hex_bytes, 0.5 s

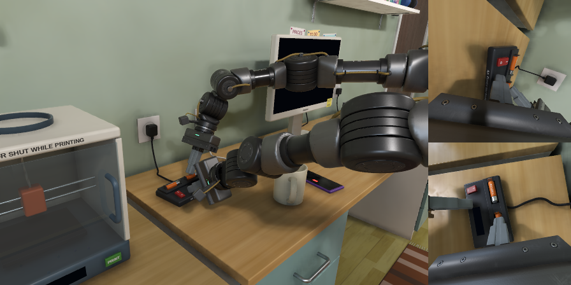R -65 375 837, -31 88 -36, -76 -1 65, 0. L -52 391 747, -58 56 59, -39 -83 41, 0. Camera 1183, 1 32 95, 100 -2 0

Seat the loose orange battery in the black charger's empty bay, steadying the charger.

81C8097C1800800800FFF8008007FF800800800FF8
